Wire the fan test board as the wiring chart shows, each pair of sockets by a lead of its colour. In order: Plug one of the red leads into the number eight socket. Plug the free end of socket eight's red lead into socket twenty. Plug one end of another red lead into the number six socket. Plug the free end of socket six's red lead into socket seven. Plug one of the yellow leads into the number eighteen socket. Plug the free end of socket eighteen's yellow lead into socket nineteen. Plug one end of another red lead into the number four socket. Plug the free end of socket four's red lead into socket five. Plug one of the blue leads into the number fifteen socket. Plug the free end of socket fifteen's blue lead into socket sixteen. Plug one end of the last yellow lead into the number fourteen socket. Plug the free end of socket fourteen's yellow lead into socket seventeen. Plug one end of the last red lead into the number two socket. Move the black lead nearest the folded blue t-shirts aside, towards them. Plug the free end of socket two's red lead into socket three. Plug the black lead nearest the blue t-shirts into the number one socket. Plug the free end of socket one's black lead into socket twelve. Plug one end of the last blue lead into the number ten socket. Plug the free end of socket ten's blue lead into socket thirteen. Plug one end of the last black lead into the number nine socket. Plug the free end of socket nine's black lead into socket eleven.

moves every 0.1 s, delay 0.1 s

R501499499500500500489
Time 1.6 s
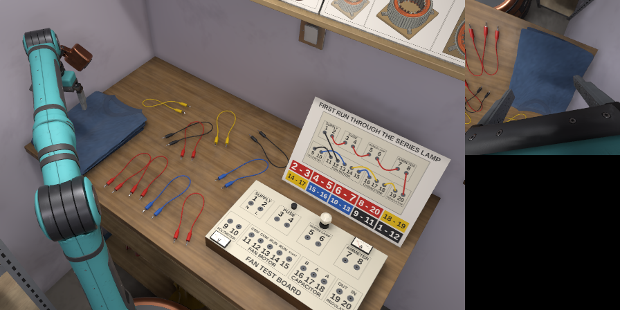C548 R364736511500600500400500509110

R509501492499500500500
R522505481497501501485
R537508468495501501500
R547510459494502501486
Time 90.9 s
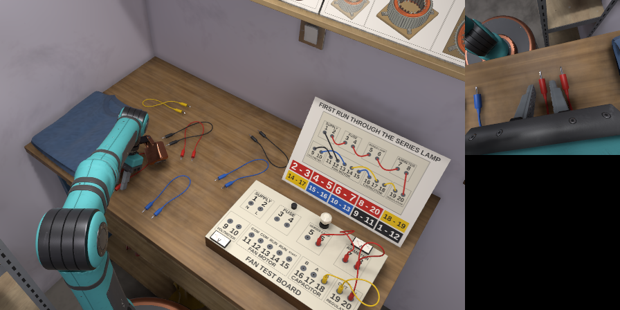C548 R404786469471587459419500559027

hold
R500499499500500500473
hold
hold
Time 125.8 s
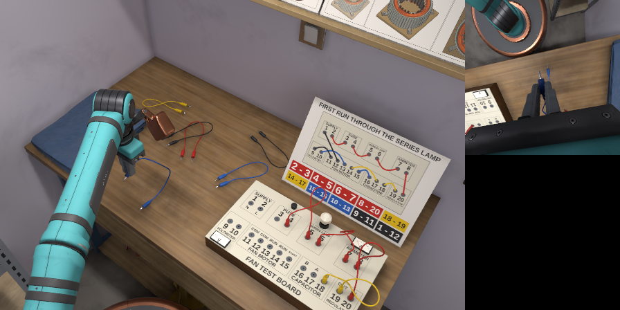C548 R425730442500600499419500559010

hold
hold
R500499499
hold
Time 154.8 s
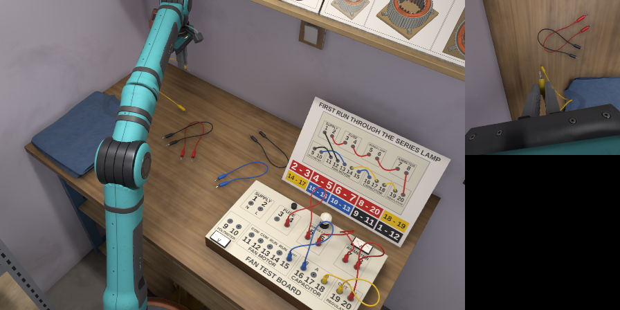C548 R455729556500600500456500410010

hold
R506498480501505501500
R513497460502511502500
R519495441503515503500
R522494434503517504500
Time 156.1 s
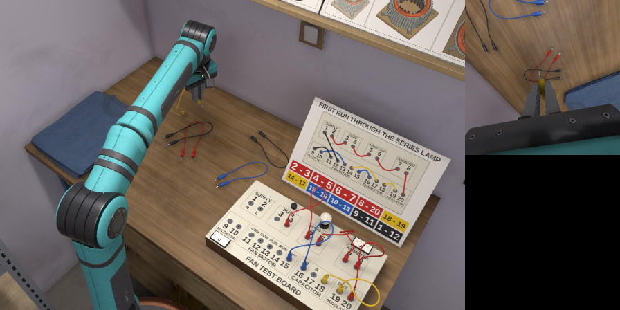C548 R472726504492599511419500441010

R522478434504518502500
R522472437504518502500
R520462442504518502500
R519454448504518501500
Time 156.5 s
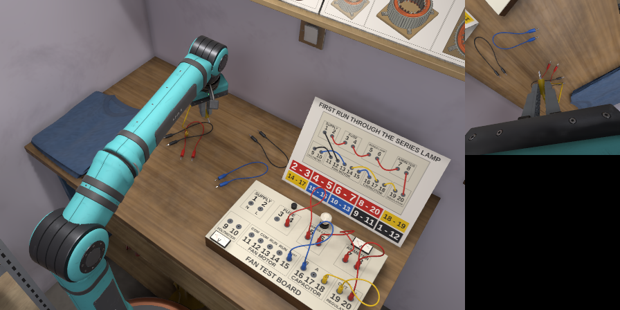C548 R480719483492598518409500459010

R518450450504518501500
R518451450504518501500
R519457445504518501500
R521465441504519500500
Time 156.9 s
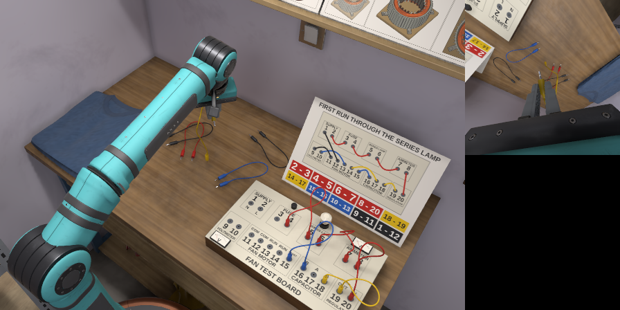C548 R485705468494597523403500477010

R523474436504519500500
R525482434504518500500
R525490432504518499500
R526496432504518499500
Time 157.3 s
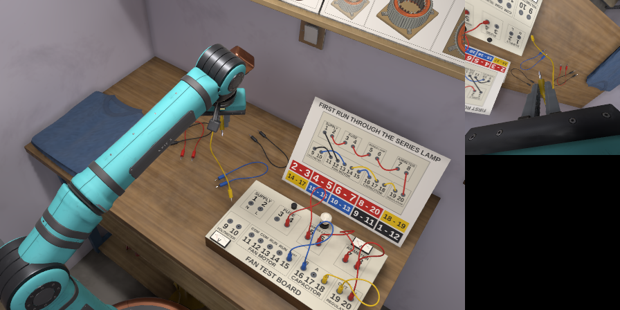C548 R492695448499596529400499498010

R526501431504518499500
R526506432504518499500
R527515435505518498500
R526526440506519497500
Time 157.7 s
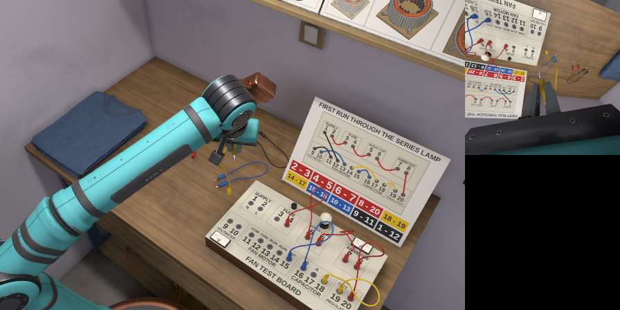C548 R502695423507593535402499521010

R523541453508519496500
R520554468510519495500
R518564480511518494500
R519568486511518493500
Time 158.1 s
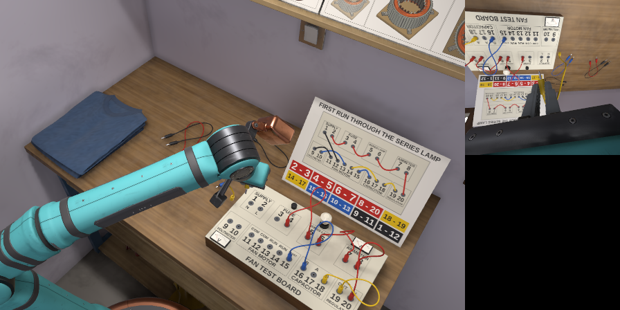C548 R509709408518589542409499541010

R521568487511518492500
R523568486511519492500
R526567485511519491500
R527566484511519491500
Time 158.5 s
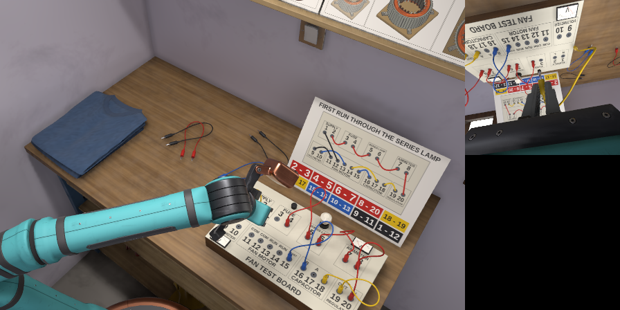C548 R516732404534581548419500559010

R528564486510518490500
R528560490509517491500
R526552496507514492500
R523543501505511494500
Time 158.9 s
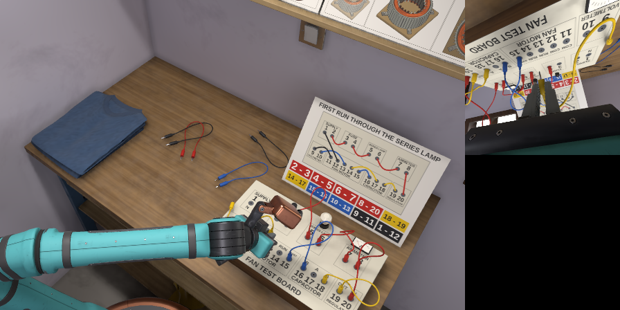C548 R525752400552571548433499574010

R519533506
R515525507501503498500
R510515506
hold
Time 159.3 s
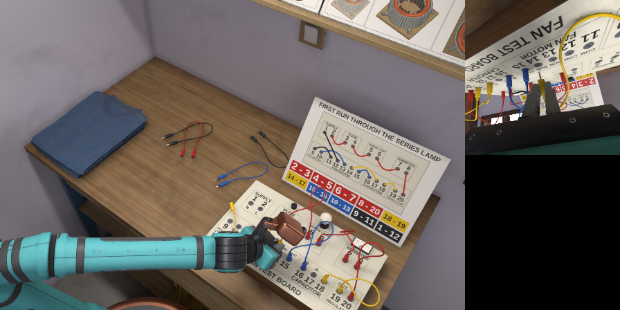C548 R530763401558567546438500579010

hold
hold
R500500499
hold
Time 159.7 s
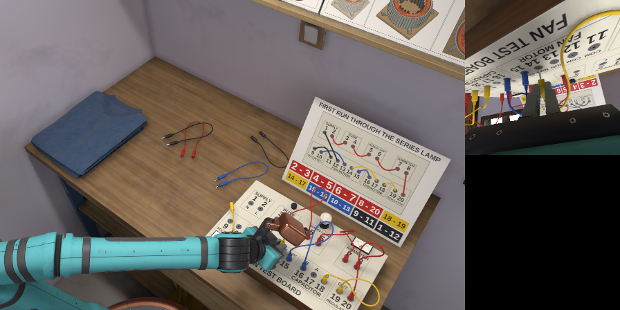C548 R532764402559567546439500579010

hold
hold
R501500499
hold
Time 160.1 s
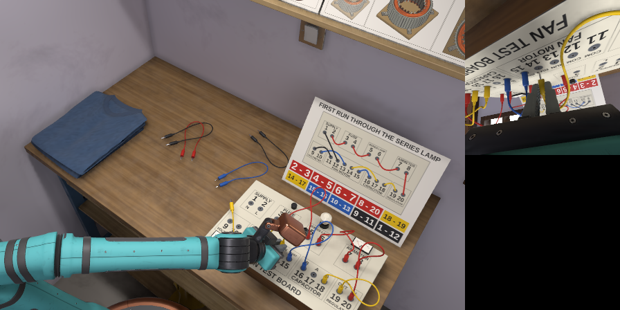C548 R532765402559567546439500579010

hold
hold
hold
hold
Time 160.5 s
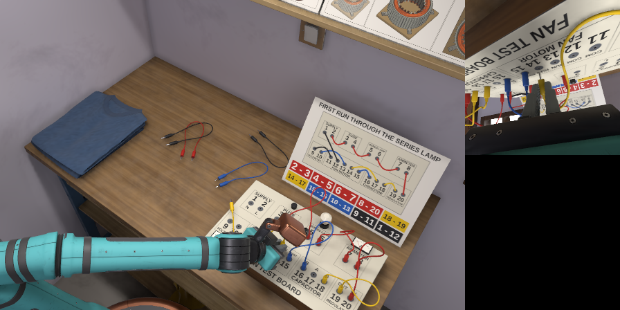C548 R532765402559567546438500579010

hold
hold
hold
R500499500500500500505
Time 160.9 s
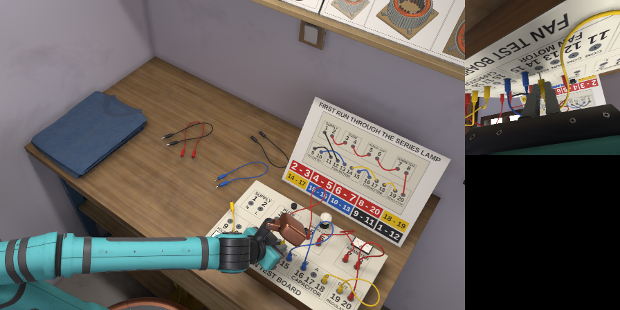C548 R532765402559567546439500579010

R500501500
R500503500
R500506499
R501506499
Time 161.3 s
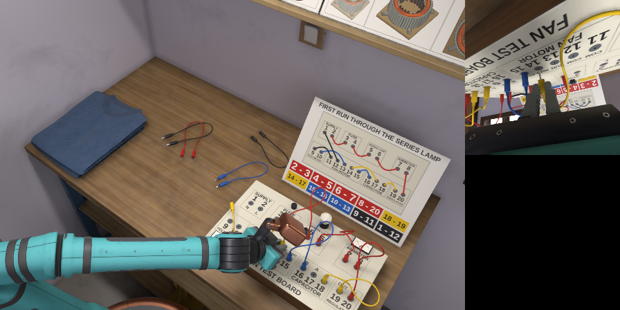C548 R532765403558567546438500579011

R500506498
R498503497
R496502496
R494501495
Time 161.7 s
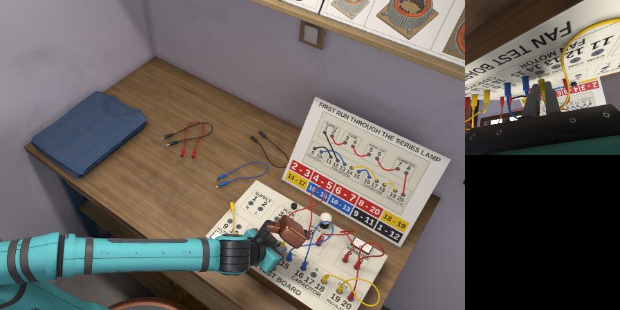C548 R532767402559567546438500579011

R495503495
R496505496
R498507498
R499508499
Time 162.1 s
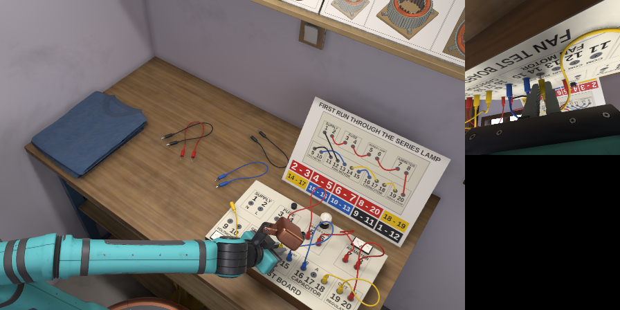C548 R530768401559566546439500579011

R500508499
R501508500
R501509500
R501509500
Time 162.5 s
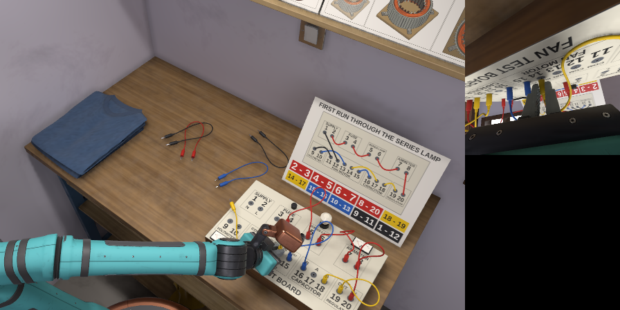C548 R530770401559566546439500579011

hold
hold
R501500499500500500500
hold
hold
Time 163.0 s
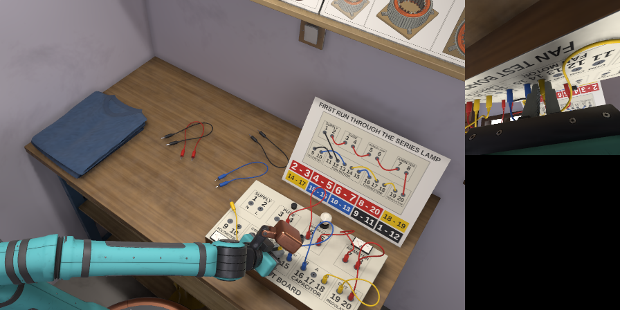C548 R530770401559566546439500579011

hold
R500499499
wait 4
R500499499500500500510
hold
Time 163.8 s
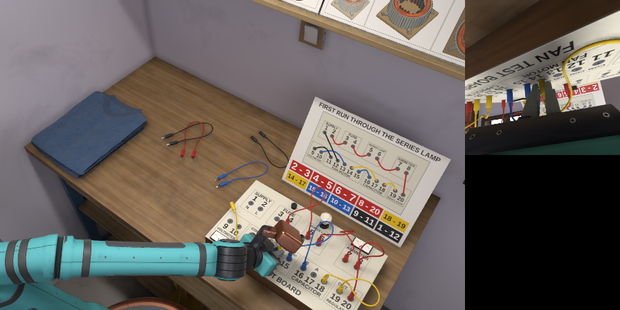C548 R530770401559566546439500579021

hold
hold
R498495498500500501500
R495487495499500501500
R492478494498503503500
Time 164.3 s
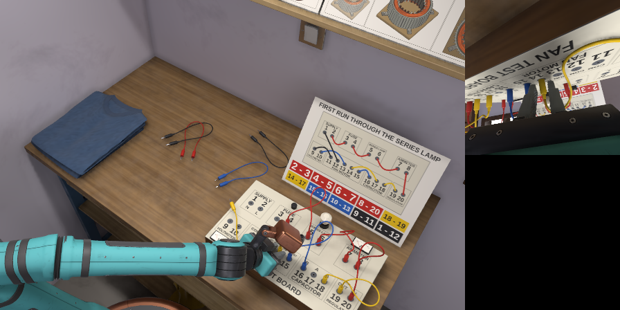C548 R530769401559567546438500579021

R491472494496509506500
R492470495494514509500
R494470496493518510500
R495472497493520511500
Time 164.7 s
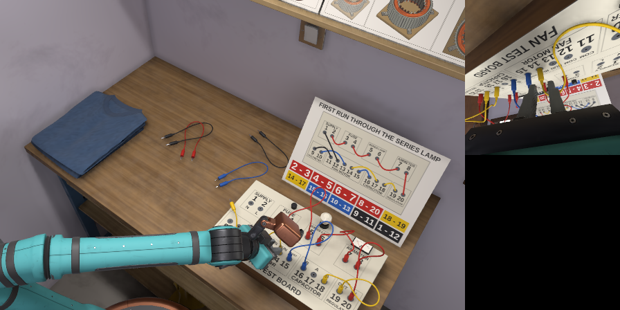C548 R527761400558573537447500585021

R496473497494521512500
R496473498495521513500
R496473499495521513500
R495473501496521514500
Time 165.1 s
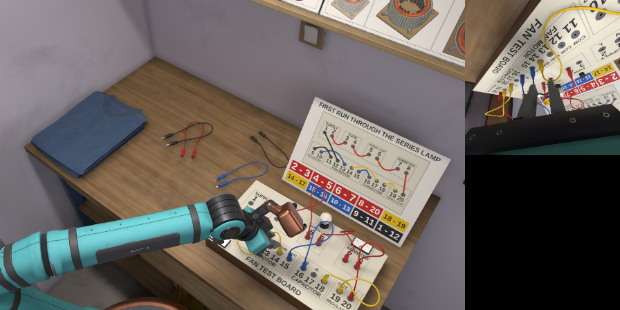C548 R525751399553583517471500596021

R494474503496520514500
R492475506497520515500
R490477509498520515500
R487479512499520515500
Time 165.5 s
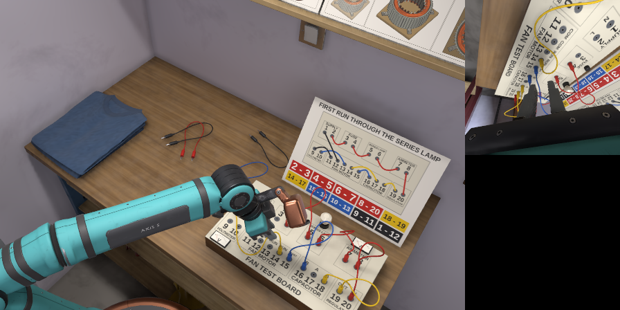C548 R523744400542590504491500600021

R485483515500520515500
R484487518501520515500
R483492521502520515500
R482496523503520515500
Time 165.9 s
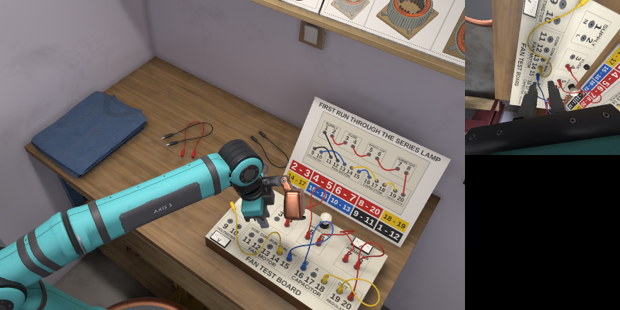C548 R518738407525597496517500598021

R481499524504520515500
R480501524505520514500
R480503525506520514500
R481505525506520514500
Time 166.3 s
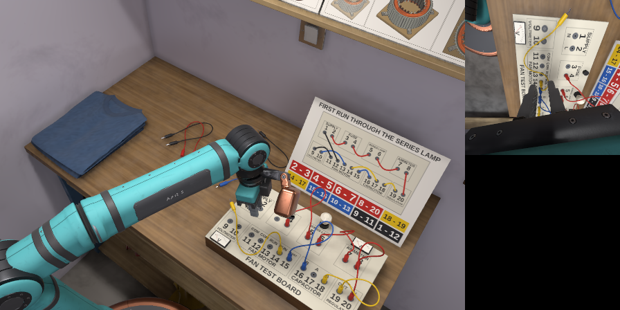C548 R512738415509600496540500592021

R481507525507520514500
R482509525508520514500
R482510524509520513500
R483511524510520512500
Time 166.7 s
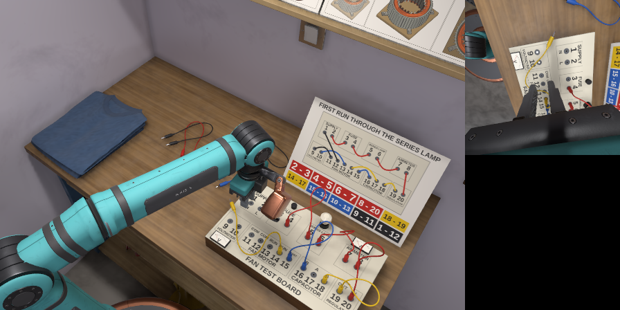C548 R506741423494600504560500580021

R484514523510520511500
R486516522511520511500
R487518520511520510500
R489520518512520510500
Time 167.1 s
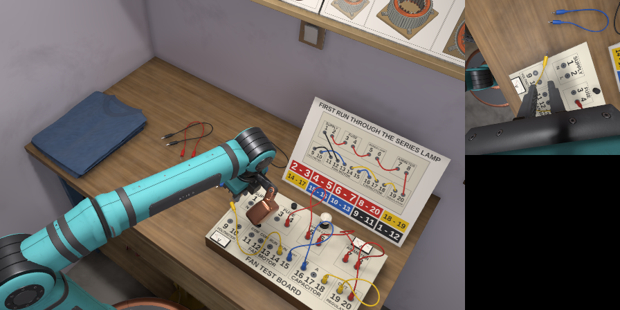C548 R502746431485597519577500564021

R491521516512520509500
R493523513513520508500
R494523512513520507500
R495524510512518505500
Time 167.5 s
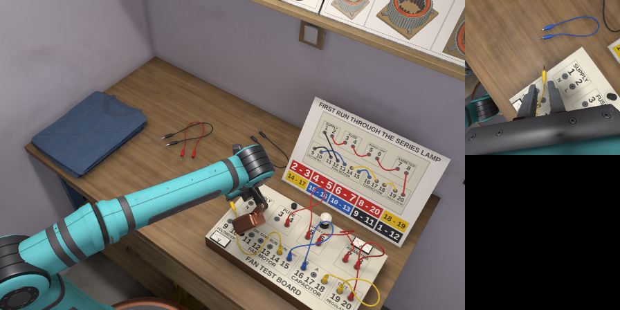C548 R499754436482592536590500544021

R495526510510516504500
R496524507508511503500
R497516504
R499507501502503500500
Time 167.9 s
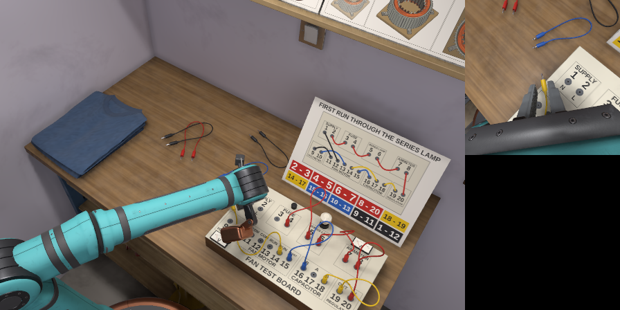C548 R498762439485587547595500531021

hold
hold
R499499499500500500500
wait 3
R499498499
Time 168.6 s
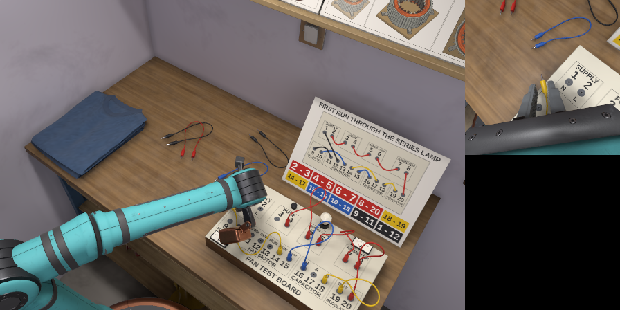C548 R498763439485587548596500530021

hold
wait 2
R499508500
R499517500500499500500
R499522499
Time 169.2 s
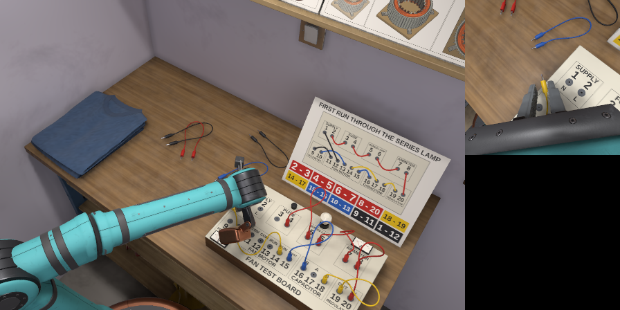C548 R498764440485587548595500530021

R500520499
R500517498
R500514499
R500509499
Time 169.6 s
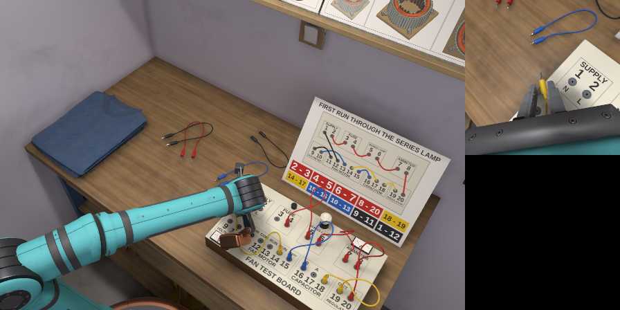C548 R498771439485587548595500530021

hold
hold
hold
R499499499500500500479
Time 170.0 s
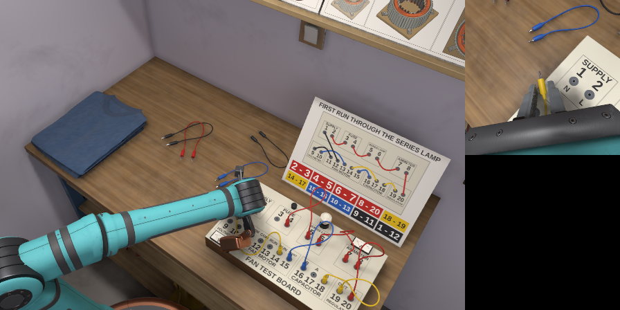C548 R498772440485587547595500530021

hold
hold
hold
R500495499
R500487499
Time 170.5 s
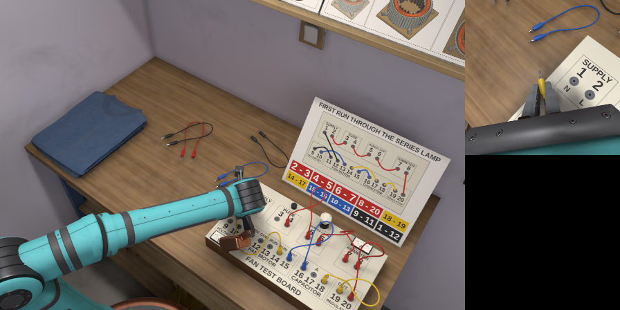C548 R498772440485587547595500531010

R499478499
R499472499
R499474499
R499483499
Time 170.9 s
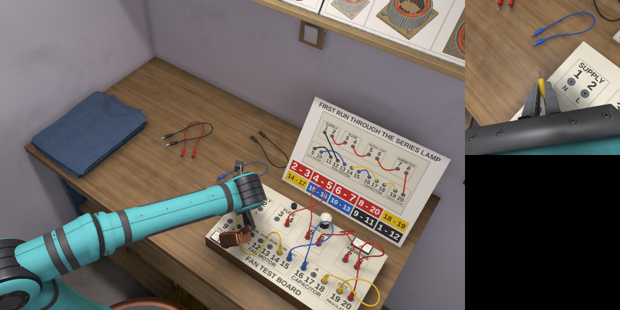C548 R498765439485587547595500530010

hold
hold
hold
R503491494496493498500
R506484488493486497500
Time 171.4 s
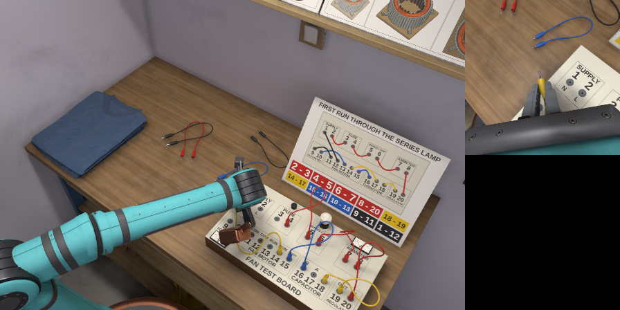C548 R498763439485587547595500531010

R510479483490481495500
R511478480489480494500
R513480479488479493500
R514481477488479493500
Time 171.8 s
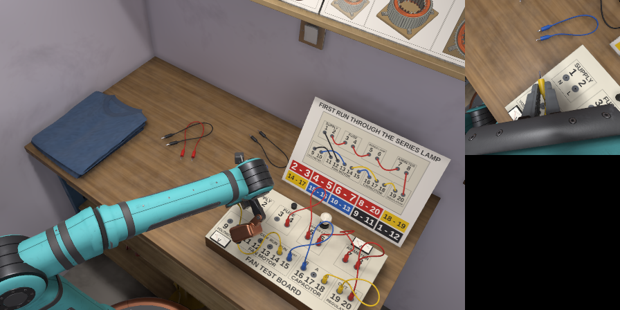C548 R501757434481592534587499550010

R515485475489479492500
R516487474490479492500
R517490473491479491500
R518493472491479490500
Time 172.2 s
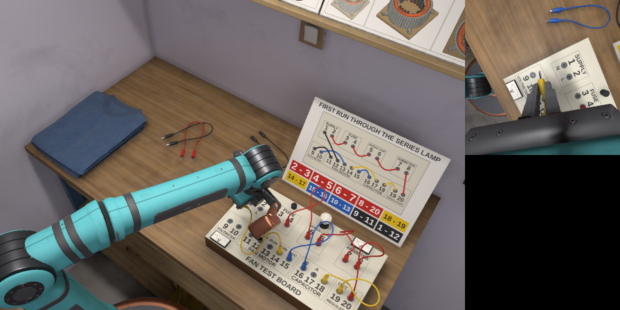C548 R505752427483597520574500567010

R519494472491479489500
R519496472492479489500
R519496472493480488500
R519497472494480488500
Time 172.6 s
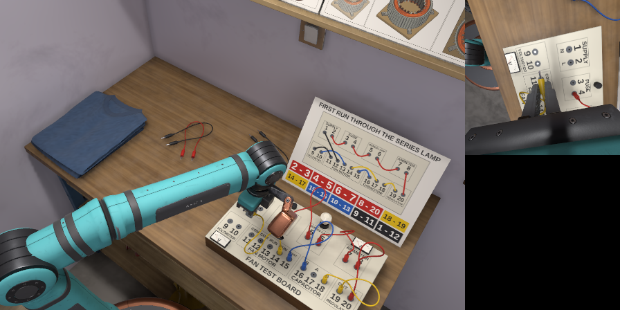C548 R512750417492600505553500585010

R519497472494479487500
R520498473495479487500
R520499474496479487500
R520499474497479487500
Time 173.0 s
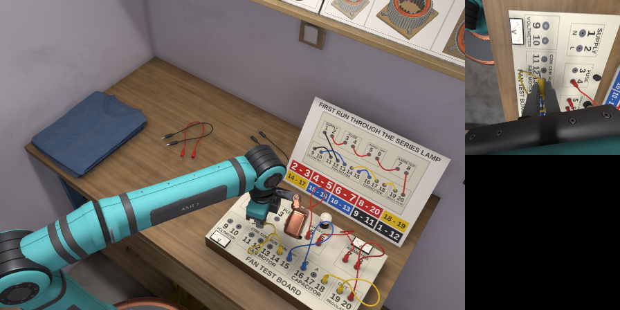C548 R518750409504600499534500594010

R520499474497479486500
R520499475498479486500
R520500475499480486500
R520500476500480486500
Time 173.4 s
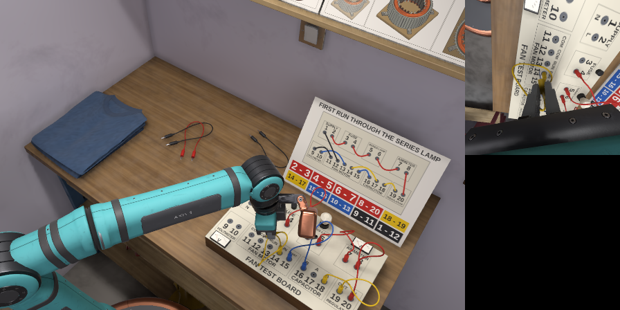C548 R526750400520598498507500600010

R520499476501479486500
R520500476502479486500
R520500477503479486500
R520500478504480486500
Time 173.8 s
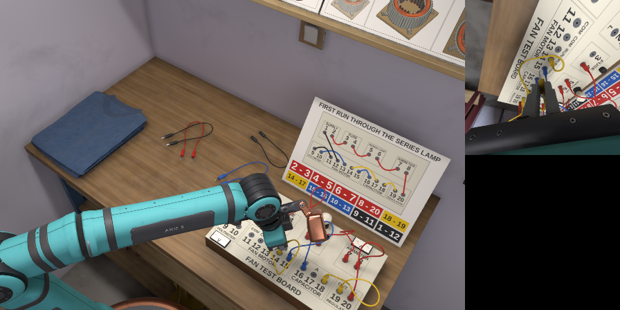C548 R532750392534594506483500599010

R521501478504480486500
R521502479505479487500
R521503480506479487500
R521505481506479488500
